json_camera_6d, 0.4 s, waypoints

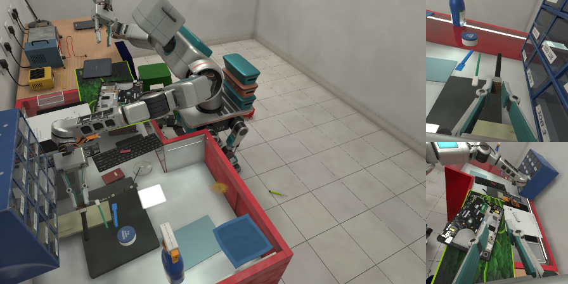R -550 -510 1330, 13 96 -24, -67 -9 -73, 40. L -454 202 903, 34 91 -24, -91 26 -32, 21. Camera 1595, 3 -73 -68
{"right": {"position": [-0.550, -0.510, 1.330], "rotation": [0.727, -0.260, -0.635, -0.673, -0.089, -0.734], "gripper": 0.040}, "left": {"position": [-0.454, 0.202, 0.903], "rotation": [0.230, -0.325, -0.917, -0.911, 0.259, -0.320], "gripper": 0.021}}

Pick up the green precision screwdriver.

{"right": {"position": [-0.550, -0.510, 1.330], "rotation": [0.728, -0.259, -0.635, -0.673, -0.089, -0.734], "gripper": 0.040}, "left": {"position": [-0.454, 0.197, 0.899], "rotation": [0.229, -0.324, -0.918, -0.911, 0.260, -0.319], "gripper": 0.015}}
